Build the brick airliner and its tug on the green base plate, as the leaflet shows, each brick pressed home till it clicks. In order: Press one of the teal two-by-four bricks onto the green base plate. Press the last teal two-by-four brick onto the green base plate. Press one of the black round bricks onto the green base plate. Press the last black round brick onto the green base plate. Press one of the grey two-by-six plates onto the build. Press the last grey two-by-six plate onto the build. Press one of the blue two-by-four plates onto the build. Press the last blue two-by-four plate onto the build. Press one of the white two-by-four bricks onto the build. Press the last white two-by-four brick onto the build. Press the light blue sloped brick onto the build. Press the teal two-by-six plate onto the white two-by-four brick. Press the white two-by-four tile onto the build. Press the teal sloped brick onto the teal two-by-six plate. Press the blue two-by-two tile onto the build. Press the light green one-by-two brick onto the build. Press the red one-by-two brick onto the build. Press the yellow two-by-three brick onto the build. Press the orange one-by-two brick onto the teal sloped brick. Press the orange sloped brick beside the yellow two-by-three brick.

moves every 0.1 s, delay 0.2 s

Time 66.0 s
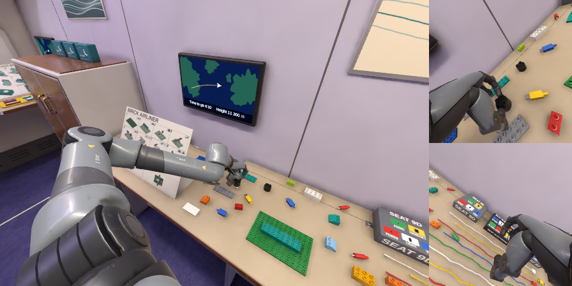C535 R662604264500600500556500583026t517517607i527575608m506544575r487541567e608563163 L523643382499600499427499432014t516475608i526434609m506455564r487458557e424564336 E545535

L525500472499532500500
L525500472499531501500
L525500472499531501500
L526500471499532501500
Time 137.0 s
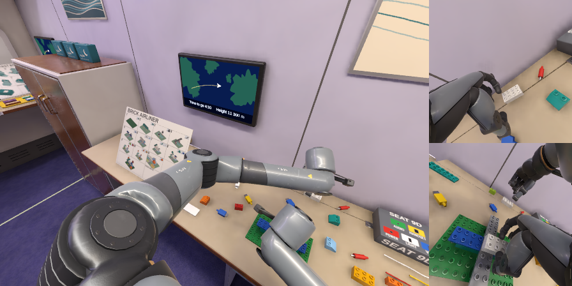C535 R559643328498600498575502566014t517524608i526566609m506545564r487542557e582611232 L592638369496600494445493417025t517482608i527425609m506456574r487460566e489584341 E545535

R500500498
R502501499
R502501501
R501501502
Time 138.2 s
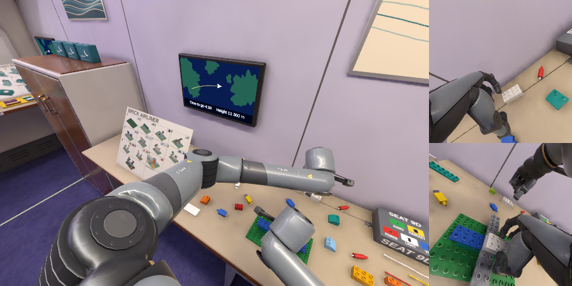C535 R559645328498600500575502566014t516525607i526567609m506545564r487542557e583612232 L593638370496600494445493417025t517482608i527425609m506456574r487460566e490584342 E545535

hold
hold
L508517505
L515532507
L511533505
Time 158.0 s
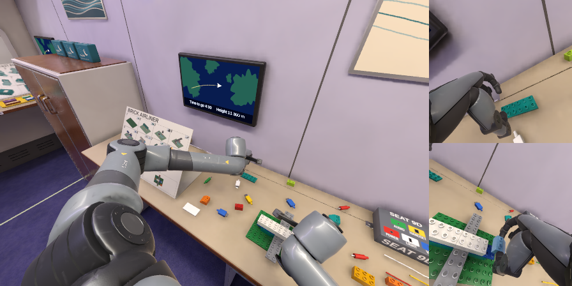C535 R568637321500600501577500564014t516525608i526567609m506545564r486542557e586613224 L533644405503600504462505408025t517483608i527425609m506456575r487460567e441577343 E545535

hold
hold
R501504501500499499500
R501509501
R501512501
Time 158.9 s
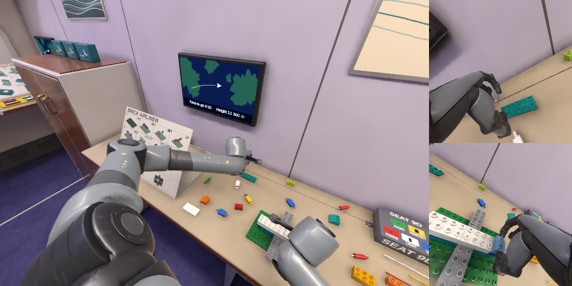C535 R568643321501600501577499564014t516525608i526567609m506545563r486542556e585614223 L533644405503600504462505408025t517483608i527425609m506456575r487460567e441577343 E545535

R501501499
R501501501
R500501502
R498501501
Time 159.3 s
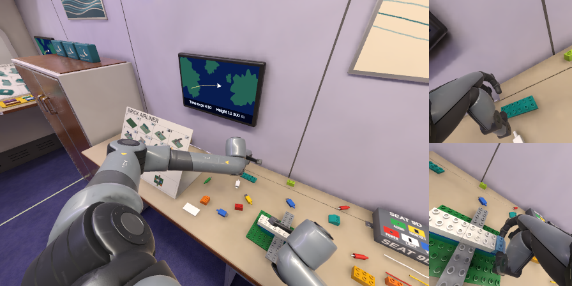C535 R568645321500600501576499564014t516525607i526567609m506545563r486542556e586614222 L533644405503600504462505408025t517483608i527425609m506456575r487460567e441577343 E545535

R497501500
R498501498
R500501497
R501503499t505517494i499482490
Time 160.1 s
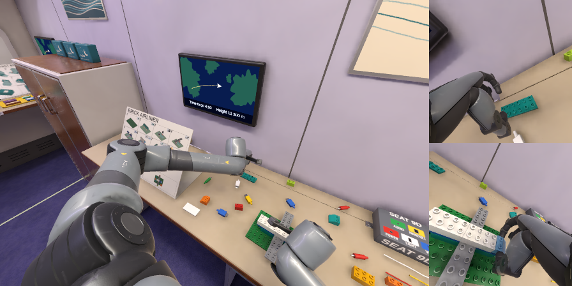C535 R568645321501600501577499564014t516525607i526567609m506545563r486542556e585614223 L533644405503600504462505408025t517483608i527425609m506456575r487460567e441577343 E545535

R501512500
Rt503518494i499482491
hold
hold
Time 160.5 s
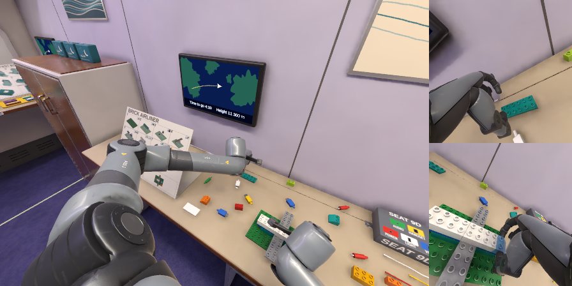C535 R568646322501600502576498565014t516525607i526567609m506545563r486542556e585615223 L533643405503600505462505408025t517483608i527425609m506456575r487460567e441577344 E545535

R501508500t501509498i499490497 L506514499
R501504500t501500500i500499500 L510527496500501500500
R501502500t500499500i500501500 L508529497e509513499
R501501500t500498500i500502500 L503523499
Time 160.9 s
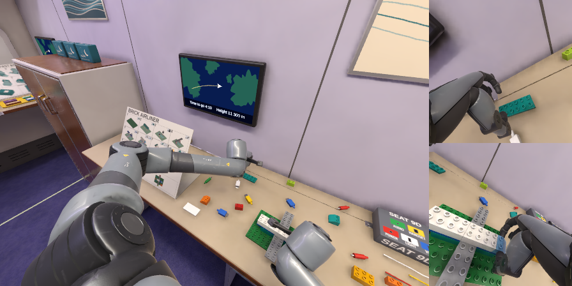C535 R568646322500600502576498564014t516525607i526567609m506545563r486542556e585615223 L534647404503600504461505408025t517483608i527425609m506456575r487460567e442578343 E545535

Rt499497500i500502500 L500515500
R501499500t500497501i500503500 L499510500t500497500i500503500
Rt501493500i501506500m500499504r500499504 L500506500t500495500i500505500
R500499500t501496500m500500506r500499505 L500504500i500505500
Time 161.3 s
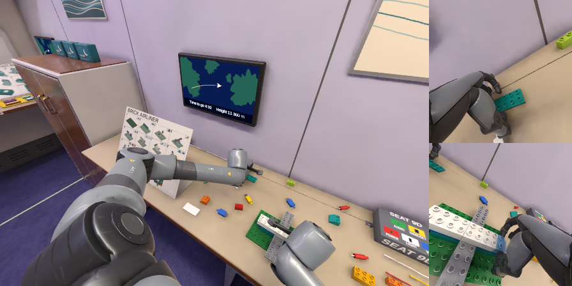C535 R568646321500600501577499564018t516522607i526569609m506545563r486542556e585615222 L535656404503600505461505408025t517483608i527425609m506456575r487460567e445583342 E545535

Rt501497500m500500506r500499505 Lt500496500i499505500
Rm500500506r500499506 Li499505499
Rm500500505r500499505 Li499505500
Rm500499504 Lt500497501i499505500
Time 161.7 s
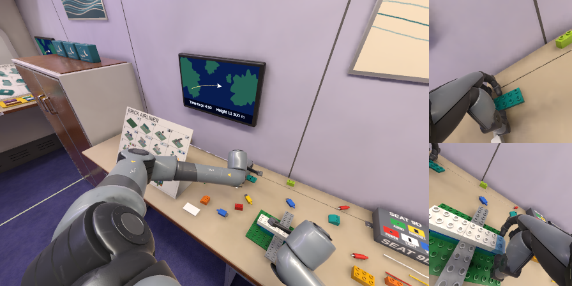C535 R568646321501600501577499564025t517518607i527575609m506545569r487541562e585615223 L535657404503600505461505408018t517479607i526431609m506456575r487460567e445584342 E545535

Rr500500502 Lt500498501i500500501
Rm500500502 Lt500499500i500501499m500500499
Rm500500501 Lt501497499i500503498m500500497r500500498
Lr500500497
R500499501 Lt501497499i500505498m500500497
R501492501 L499502500t500497499m500500497r500500497
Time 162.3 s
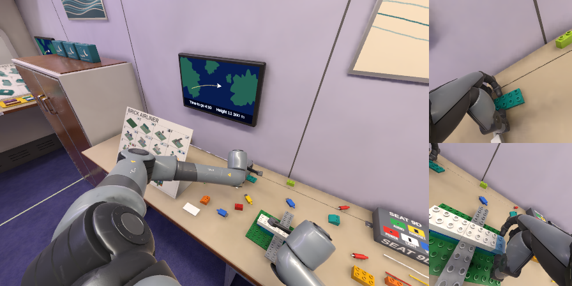C535 R568646321500600501577499564025t517518607i527575609m506544575r487540566e585615223 L536657404503600505461505408015t517477607i526434609m506456574r487460566e445584342 E545535

R503482499 Lt500496499i499507498m500500497r500500497
R511472492500498500500e512492496 L499501500m500500497
R521465483500496500500 L499500500t500495499i499508497m500500497r500500497
R530464477499494500500
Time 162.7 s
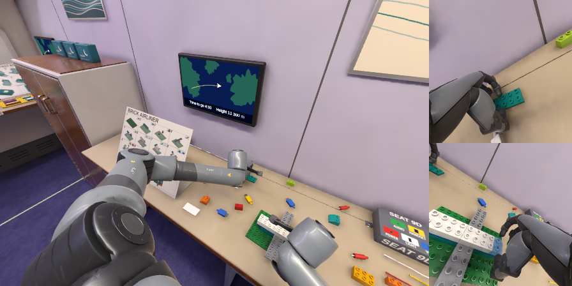C535 R568642321500600501577499564025t517518607i527575609m506544575r487540566e585614223 L535657403503600505461505408015t517476607i526434609m506456570r487460562e445584342 E545535

R534466474499493500500 L500499500m500500497r500499497
R536468472499492500500 L500498500
R536469472499492500500 L500495500
R536469472500492500500e519484467 L500487499t501495498m500499498r500499498
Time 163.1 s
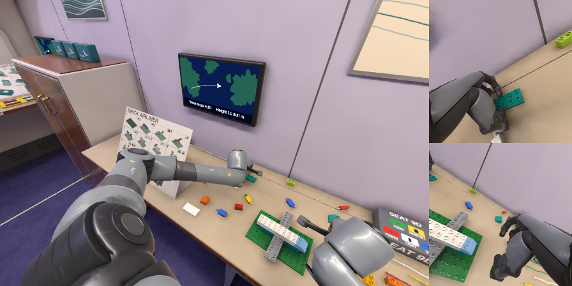C535 R580627312500600501571499571025t517518607i527575609m506544575r487540566e594610214 L535656403503600504461505408014t517476608i526434610m506456567r487459559e445583342 E545535

R536469472500492500500 L500479495500502500500
R535471474499493500500 L502476479499512500500
R531474477499494500500 L503477463499523500500
R522481483 L503482458499529500500
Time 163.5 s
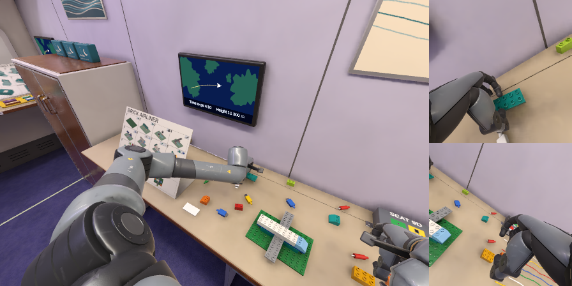C535 R596613300500600501562499579025t517518607i527575609m506544575r487540566e602603199 L535651402503600505460505409014t517476608i526435609m506455564r487458557e443581342 E545535

R513489489500499500500 L503488459498532500500
R506495495500499500500 L504493462498533500500e490472500
L504495465498532500500
L504494466498532500500
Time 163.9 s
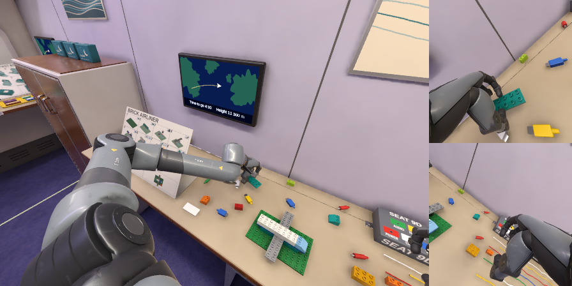C535 R606605292500600500557500582025t517518607i527575609m506544575r487540566e605599192 L537643386504600502428504431015t517476608i526435609m506455564r486458556e434570342 E545535

L503494465498532501500
L504494465498532501500
L504494465498532501500
L504493463498533501500
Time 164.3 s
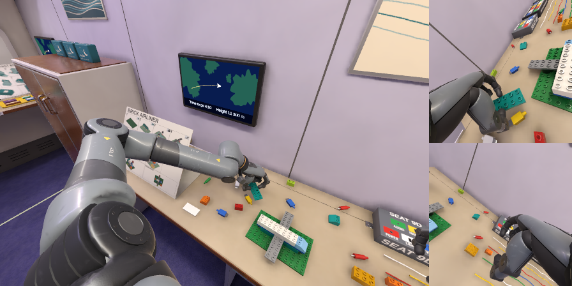C535 R607605292500600500556500583025t517518607i527575609m506544575r487540566e605599191 L539641371503600498404503472015t517476608i526435609m506455564r486458556e433560342 E545535

L505493460498533501500
L506494456498531501500
L505495455499527501500
L504500466499517501500
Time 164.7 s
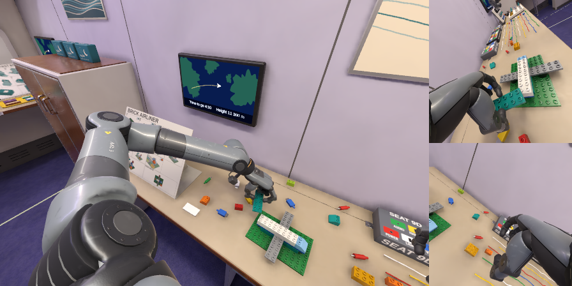C535 R607605292500600500556500583025t517518607i527575609m506544575r487540566e605599192 L540638355500600495402501520015t517476608i526435609m506455564r486458556e436558343 E545535

L502506481499507501500
L501506492
hold
hold
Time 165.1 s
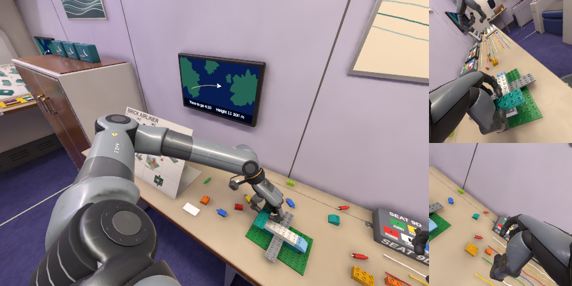C535 R607605292500600500556500583025t517518607i527575609m506544575r487540566e604599192 L542638340498600494411501545015t517476608i526435609m506455564r486458556e439560345 E545535

R500500499
hold
hold
L502504502502501503500
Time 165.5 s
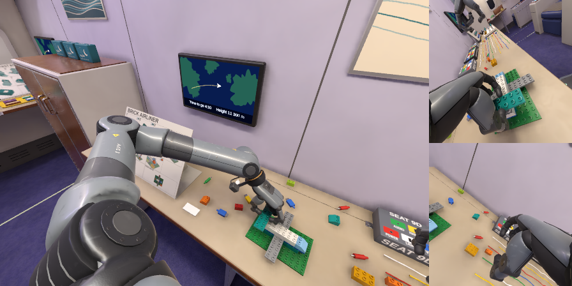C535 R607605292500600500556500583025t517518607i527575609m506544575r487540566e605599191 L542639340497600494411501545015t517476608i526435609m506455564r486458556e440561345 E545535

L503508504503502506500i500506498r500499500
L503509503502501505500t502496497
L502507501
L500503501t501496498
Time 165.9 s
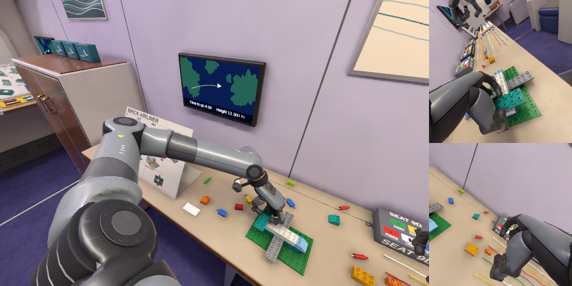C535 R607605292500600500556500583025t517518607i527575609m506544575r487540566e605599191 L543641341492600496412495546014t517476608i526434610m506455564r486457556e442562346 E545535

Lm500500501r500501501
L498502500m500501501
L498502499r500501502
L499502498
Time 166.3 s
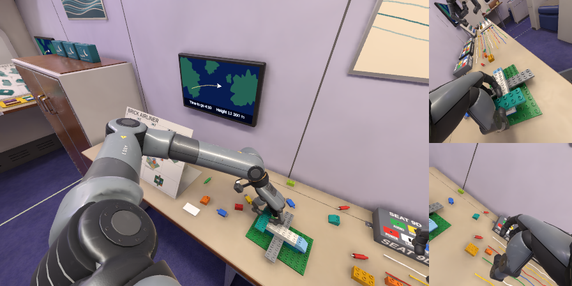C535 R607605292500600500556500583025t517518607i527575609m506544575r487540566e605599192 L543642341491600496412494546014t518475608i526434610m506455564r486457557e444563346 E545535

L500502498
L501502499
L502503501
L501504501t500497499
L499506500m500500501
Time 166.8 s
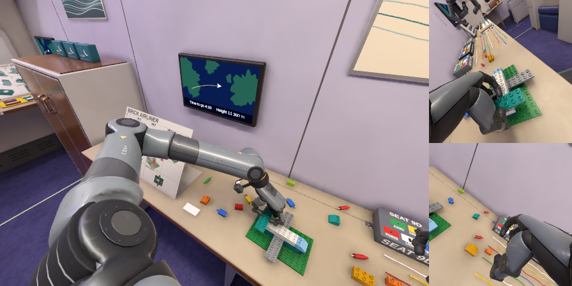C535 R607605292500600500556500583025t517518607i527575609m506544575r487540566e605599191 L543642341491600496412494546013t517475608i526434610m506456565r487458558e444563346 E545535

L498509500m500500503r500501502
L498511500m500500504r500501503
L499513500m500500504r500501503
L499514500r500500503
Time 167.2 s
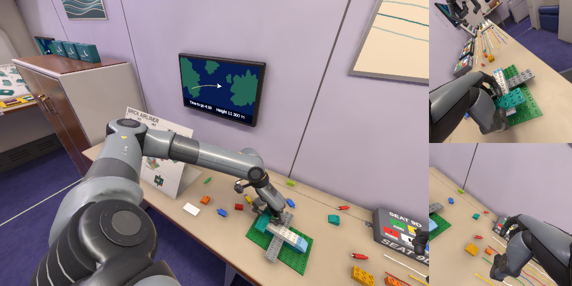C535 R607605292500600500556500583025t517518607i527575609m506544575r487540566e605599192 L543642341492600496411494546013t518475608i526434609m506456566r487458559e444564347 E545535

Lm500500502
hold
hold
hold
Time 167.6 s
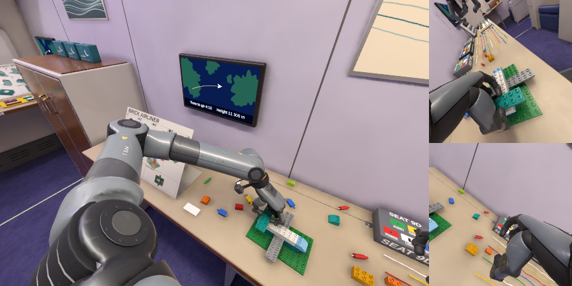C535 R607605292500600500556499583025t517518607i527575609m506544575r487540566e605599192 L544643342492600497411494546013t518475606i526434609m506456570r487459563e445564347 E545535

L499508499
L499504499
L499502499
L499500499
hold
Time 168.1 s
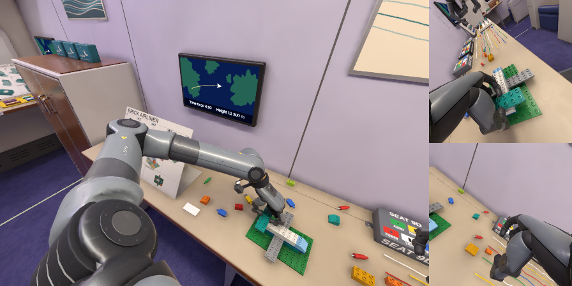C535 R607605292500600500556500583025t517518607i527575609m506544575r487540566e605599191 L543642341491600496412494546013t518475607i526434610m506456571r487459563e444564346 E545535

Lm500500499r500500499
hold
hold
L500499500m500500499r500500499
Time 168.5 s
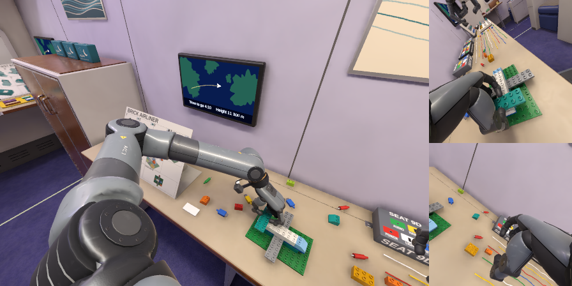C535 R607605292500600500556500583025t517518607i527575609m506544575r487540566e605599192 L543642341491600496412494546013t517475607i526434610m506456570r487459563e444564346 E545535

L500497500t501497499m500500498r500500498
L500496501499502501500
L500496501497503501500m500500498
L500498501m500500498r500499498
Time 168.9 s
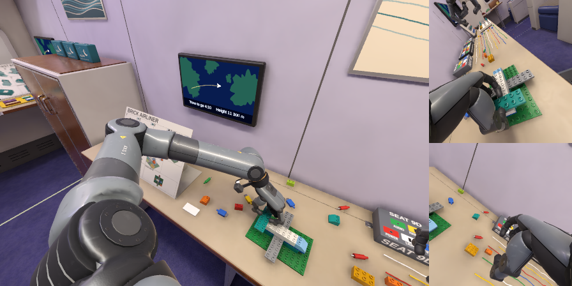C535 R607605292500600500556500583025t517518607i527575609m506544575r487540566e605599191 L543641341491599496412494547013t517475608i526435610m506456568r487459561e443563346 E545535

Li500505498
Lt501498498
Li500504498m500500501r500500501
L500501500499500500500
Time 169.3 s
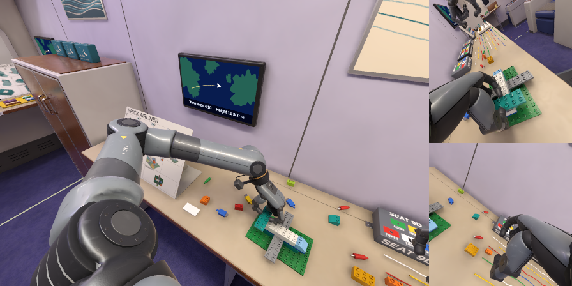C535 R607605292500600500556500583025t517518607i527575609m506544575r487540566e605599191 L543640341490599494413494549013t517475608i526435610m506456566r487458559e444563346 E545535

L500503500497501500500t500499499m500500502r500501502
L500504501495501498500t500498499
L499503500496501498500
hold
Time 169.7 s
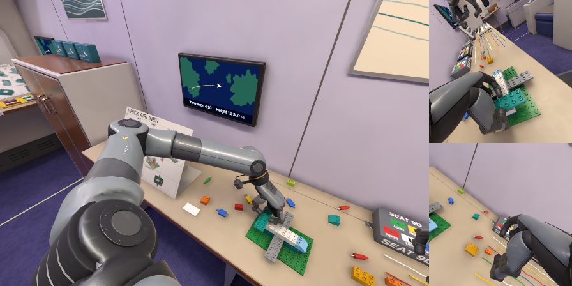C535 R607605292500600500556500583025t517518607i527575609m506544575r487540566e605599191 L543641341490599491413496550013t518475608i526435610m506456568r487458560e445564346 E545535

L500501499
L502501499m500500499r500500499
L502500500
L501500502
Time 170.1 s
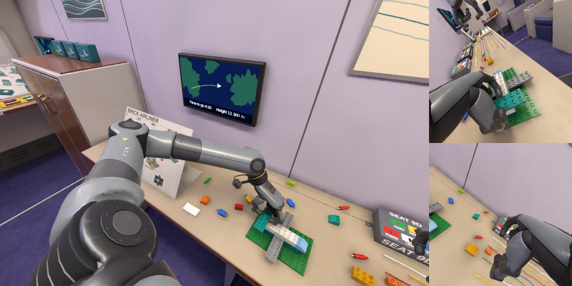C535 R607605292500600500556500583025t517518607i527575609m506544575r487540566e605599191 L543642341492599489413499550013t518475608i526435610m506456568r487459561e445565346 E545535

L499500503
L497500501
L497501498
L499501496e499497500
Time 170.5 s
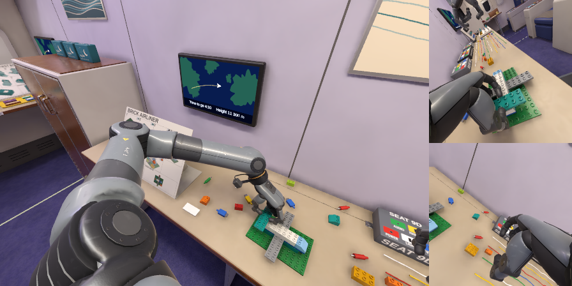C535 R607605292500600500556500583025t517518607i527575609m506544575r487540566e604599191 L543642342492599489413499550013t518474608i526435610m506456567r487459560e445565346 E545535

L502501497e502498501
L504501499e503501501
L503501502e503501501
L501501504
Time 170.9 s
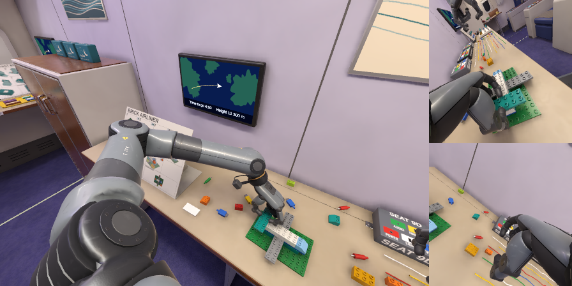C535 R607605292500600500556500583025t517518607i527575609m506544575r487540566e605599192 L543642341492599489413499550013t518474608i526435610m506456567r487459560e445564347 E545535

L499503503
L498505500
L498505499t500498499
Lt500497499i499506499m500500499r500499499
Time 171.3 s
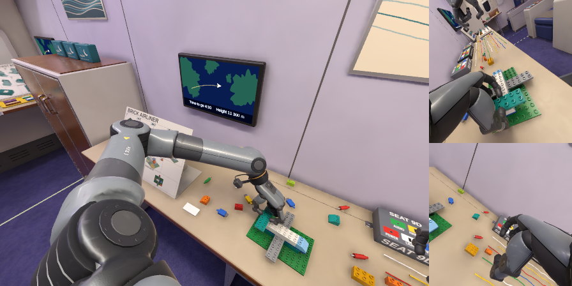C535 R607604292500600500556500583025t517518607i527575609m506544575r487540566e605599192 L543642342492599489413499550013t518474607i526434610m506456567r487459560e446565347 E545535

hold
L498504499
Li500505499
L498502499t500499499i500502499
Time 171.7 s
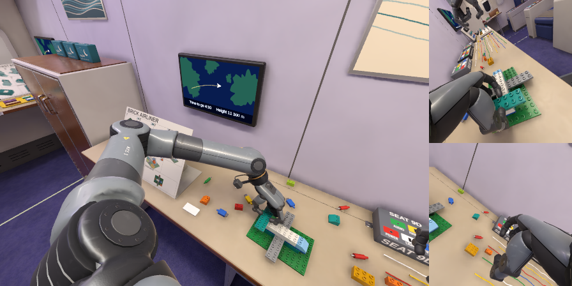C535 R607605292500600500556500583025t517518607i527575609m506544575r487540566e605599192 L543642342492599489413499550013t517474607i526434610m506456567r487458559e445565347 E545535

L498500499t500501500i500499500
L499499500t500502500i500498500
L499498500t500503500i500497500
L500497500t500503501i500497500
L500496500t500506501i501494499m500500502r500501502
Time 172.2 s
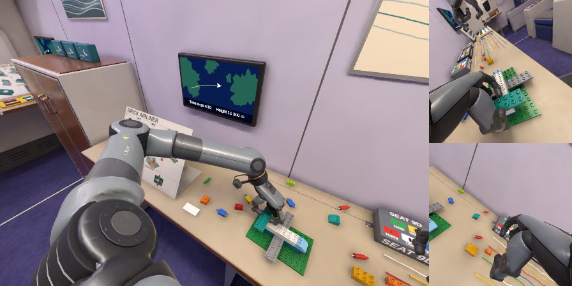C535 R607604292500600500556500583025t517518607i527575609m506544575r487540566e605599191 L543642341492599488413499550014t517475607i526433610m506456566r487458559e445564346 E545535

L500495500t500506501m500500505r500501504
L500495500t500500499i499505499m500500508r500502508
L500497500501500499500t500499499i499511500r500501506
L500499500502500498500t500499499i499509500m500500504
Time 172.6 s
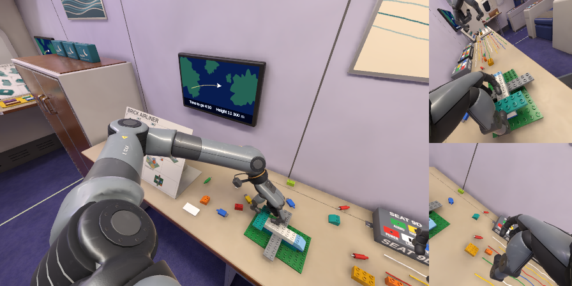C535 R607604292500600500556500583025t517518607i527575609m506544575r487540566e605599191 L543640341492599489414499550023t517481608i526427609m506456570r487459562e445564346 E545535

L500500499504500497500t500496499i500499499m500500501r500499500
L500500499506499496500m500500498r500500498
L500500499507500496500m500500497
L500500499506500496500r500500498
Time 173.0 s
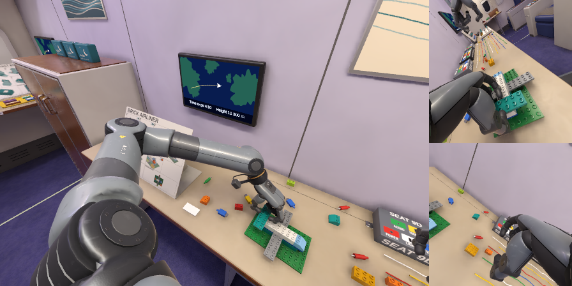C535 R607605292500600500556500583025t517518607i527575609m506544575r487540566e605599191 L543640341495600493413499550016t517479608i526435609m506456575r487459566e443563346 E545535

L500502500503500497500
L500503500m500500499
L500505500
L500505500
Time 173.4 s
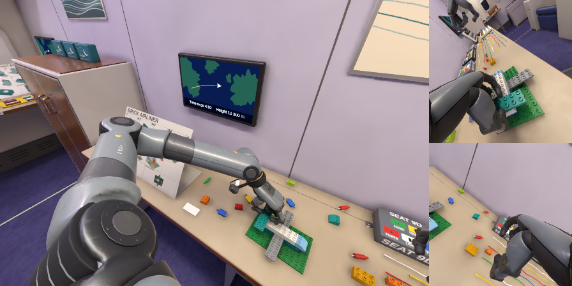C535 R607604292500600500556500583025t517518607i527575609m506544575r487540566e605599192 L543641342500600500413500550015t517476607i526432608m506456572r487459564e441562345 E545535

L500505499
L500506499
L500506500
L499506499
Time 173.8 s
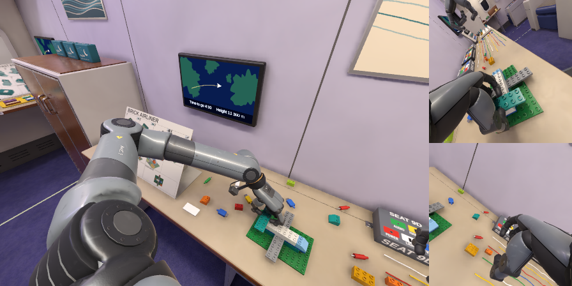C535 R607604292500600500556500583025t517518607i527575609m506544575r487540566e605599192 L543643341500600500413500550015t517476606i526432608m506456571r487459564e441563345 E545535

Lt500501501
L500505499
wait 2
L500506499
L499508499
hold
